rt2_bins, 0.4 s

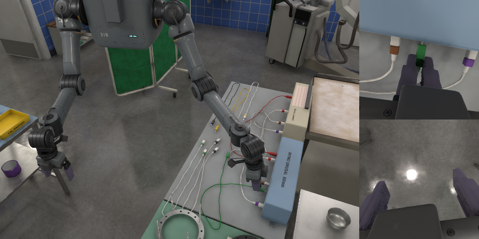R 585 -149 101, 0 0 -100, 0 -100 0, 94. L 471 653 53, 5 22 -97, 97 -24 0, 11. Base. Camera 1196 503 996, -75 -17 -65, -19 98 -3

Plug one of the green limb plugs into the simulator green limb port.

0 128 128 128 128 128 128 0 130 138 129 131 128 128 254 128 128 128
